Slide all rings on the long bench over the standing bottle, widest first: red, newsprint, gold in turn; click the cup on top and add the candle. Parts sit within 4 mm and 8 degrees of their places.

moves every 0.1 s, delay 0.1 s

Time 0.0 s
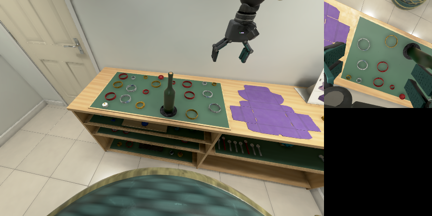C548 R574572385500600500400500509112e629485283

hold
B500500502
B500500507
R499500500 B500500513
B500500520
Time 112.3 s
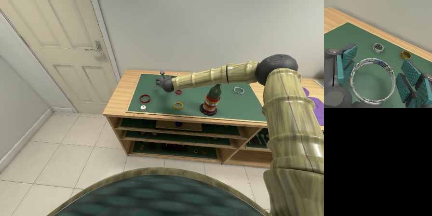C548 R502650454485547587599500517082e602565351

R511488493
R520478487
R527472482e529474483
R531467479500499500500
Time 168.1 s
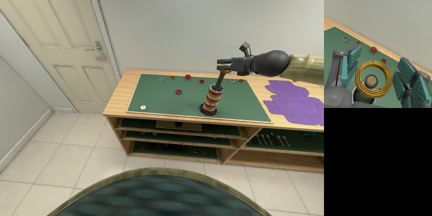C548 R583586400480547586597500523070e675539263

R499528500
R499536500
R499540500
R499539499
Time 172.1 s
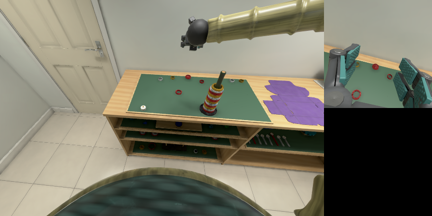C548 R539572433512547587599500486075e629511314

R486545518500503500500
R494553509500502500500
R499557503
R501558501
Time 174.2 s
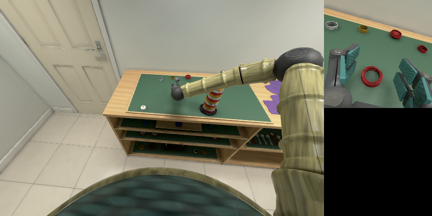C548 R533654440516547587598500482075e611557346

R502518512
R502520511
R501518507
R500513503
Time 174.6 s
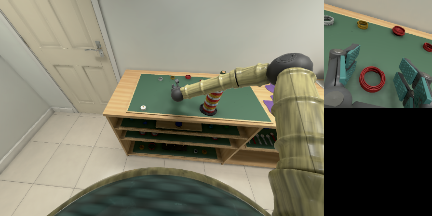C548 R534662445516547587598500482075e609562348

R500507501
R500503500
Re497497501
R500500499500500500474
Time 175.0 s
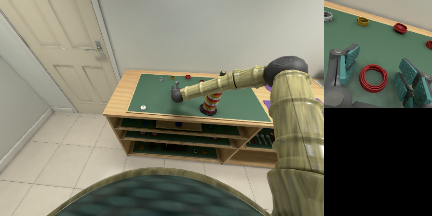C548 R534665445516547587598500482075e608565348

hold
hold
R500500500
hold
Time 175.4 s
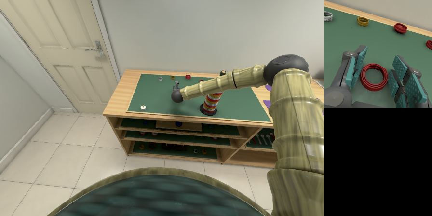C548 R534665445516547587598500482051e608564349

hold
R499498500
R499492500
R500483500
R500474500
R500468500
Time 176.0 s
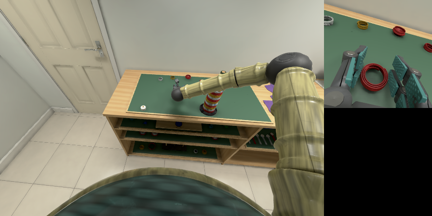C548 R534660445516547587598500482051e609562348

R499473499
R499481500
R500491500
hold
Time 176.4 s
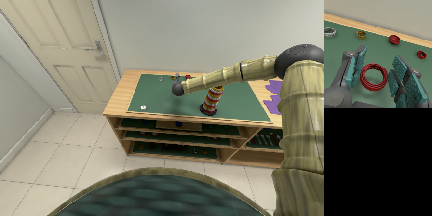C548 R534650445516547587598500482051e610555346

hold
hold
R502492497
R506483493500498500500
R512470488500497500500
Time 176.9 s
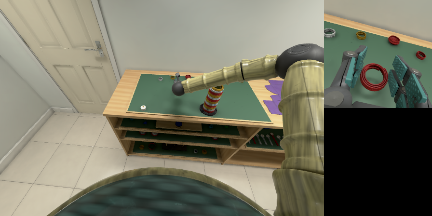C548 R534649445516547587598500482051e611554345

R517460484500496500500
R520453482500495500500
R520452481500495500500
R520451481500495500500e530467466
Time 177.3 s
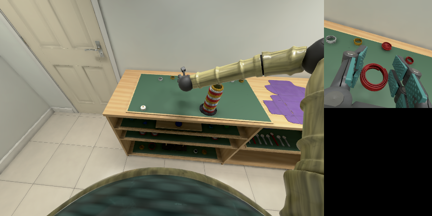C548 R542631438510547588599500489051e626540332

R520450481500495500500e529467463
R520450480500495500500
R521451480500496500500
R521451481500496500500
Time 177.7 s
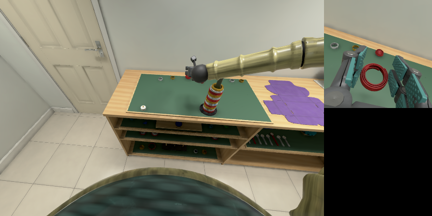C548 R551609429503547588600500496051e639527316

R521452481500495500500
R523454478500494500500
R527459474500494500500
R532469469500493500500
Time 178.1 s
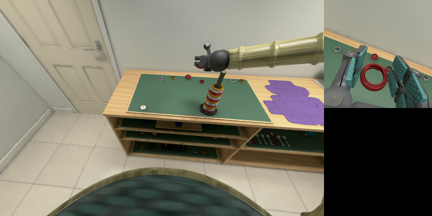C548 R559591421497547588600500503051e648521301

R536480466500491500500
R537492465500491500500
R535500467499492499500
R527505475499493499500
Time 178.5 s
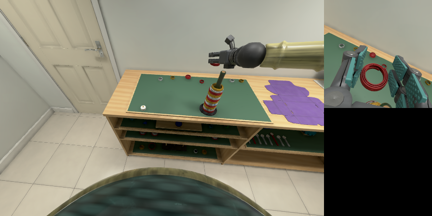C548 R574582407487546588599500515051e664524276

R518506483500495500500
R509507491
R504506497
R501504500
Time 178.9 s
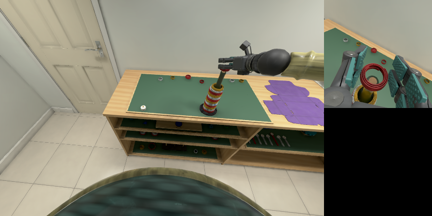C548 R582584399480546586597500522051e672531262

hold
hold
R499499500
hold
hold
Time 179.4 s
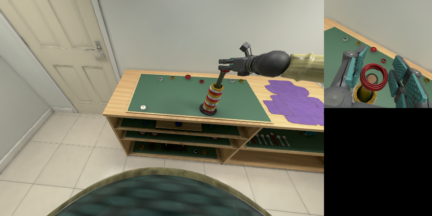C548 R583585399480547586598500522051e672532262

R498499500
hold
hold
R499500500
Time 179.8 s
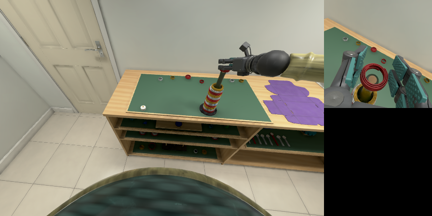C548 R582585399480547586598500522051e672531262

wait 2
R499507500
R500515500
R500526500
R500533500
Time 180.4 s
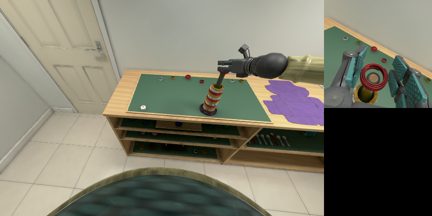C548 R582588399480547586598500522051e673533263

R499537500
R499537500
R499531499
R500526499
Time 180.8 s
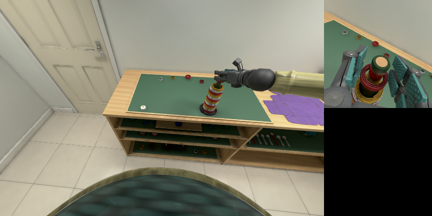C548 R582603399480547586598500522051e674541267

R500518499
R499512500500500500524
R499505500
hold
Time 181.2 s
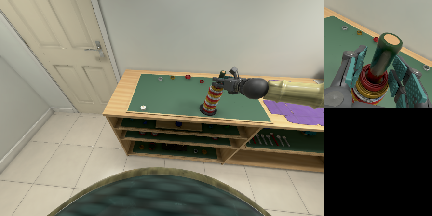C548 R582612399480547586598500522056e675546269

hold
hold
R499500500
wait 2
R501499492
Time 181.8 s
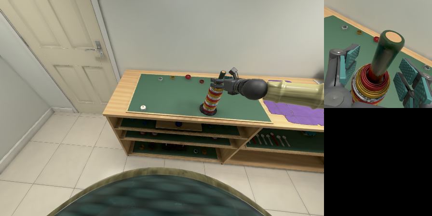C548 R582612399480547586598500522075e675547269

R503499482
R507498468
R511498458
R514500454500501500500
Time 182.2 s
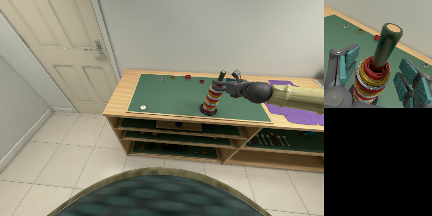C548 R585612389480547586598500522075e680553256

R517502455500502500488
R525506468500504499500
R533510482499508500500
R540515500499511500500
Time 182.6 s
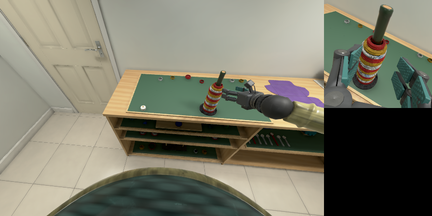C548 R592613374483546587598500519063e684567239

R545518513500513500500
R547519519500515500500
R547519521500515500500
R547519522500515500500
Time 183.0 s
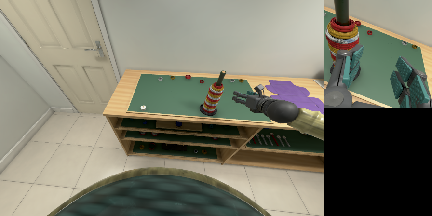C548 R611620377499547588600500501063e685575233

R546519524500515500500
R542518528500514499500
R538519532500514499500
R532518538500514500500
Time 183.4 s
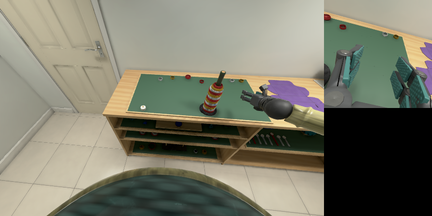C548 R630629387518547587598500480063e684568241

R527516544500514500500
R519514549500513500500
R511513551500511500500
R506512553500510500500
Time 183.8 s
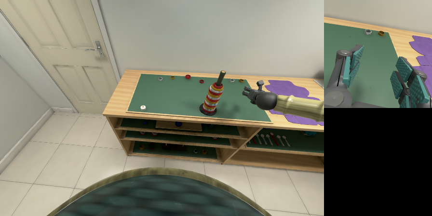C548 R643636405534547581592500461063e678556265

R505511553500510500500
R503511553500509500500
R503511553500509500500
R504511553500510500500
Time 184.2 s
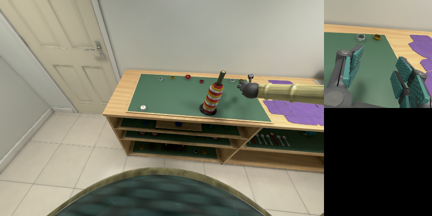C548 R647642427545547576586500448063e666551292

R503511554500510500500
R503512553500509500500
R503511553500509500500
R504511553500509500500
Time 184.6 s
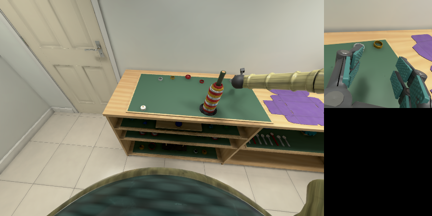C548 R650648453557547567576500435063e647556320

R503511552500509500500
R502510547500508500500
R501508540501507500500
R500506529501505500500
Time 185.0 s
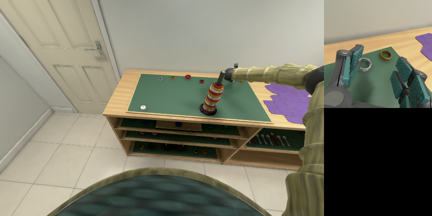C548 R653653474565548559567500426063e628567337

R499504519500503500500
R499501509
hold
R499499500
